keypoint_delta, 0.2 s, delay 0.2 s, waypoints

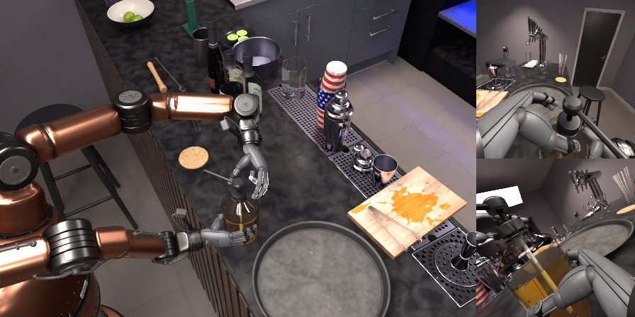R -53 981 664, 58 13 80, 81 -1 -59, 81, tips 13 -10 103, 18 94 101, 3 94 104, -10 92 101. L -33 868 683, -49 60 -63, -80 -2 60, 67, tips 13 0 105, 19 -78 106, 5 -79 105, -9 -34 55. Camera 1055, -4 74 67, 100 5 0

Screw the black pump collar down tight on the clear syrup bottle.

R501500500504499497496500502t500517504i500493503m500494501r500497501 L518456523497498503504498497t500500500i500500500m500499500r500500499
